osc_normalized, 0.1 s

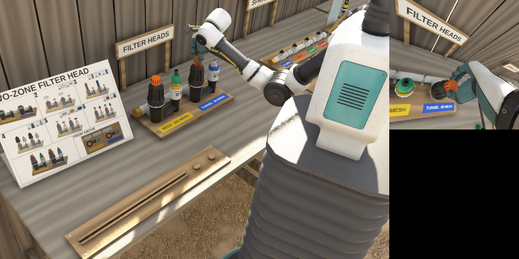R 552 -341 216, 0 1 -100, 74 -67 -1, 26, tips 15 26 124, 24 66 125, 7 67 125, -10 43 56, -22 41 51. Base. Camera 9 880 987, 30 -70 -65, -89 -45 6

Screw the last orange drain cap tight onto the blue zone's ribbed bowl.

[-0.002, -0.002, 0.002, -0.005, -0.002, -0.309, 0.76, 0.000, 0.000, 0.000, 0.000, 0.000, 0.000, 0.000, 0.000, 0.000, 0.000, 0.000, 0.000, 0.000, 0.000, 0.000, 0.000, 0.000, 0.000]
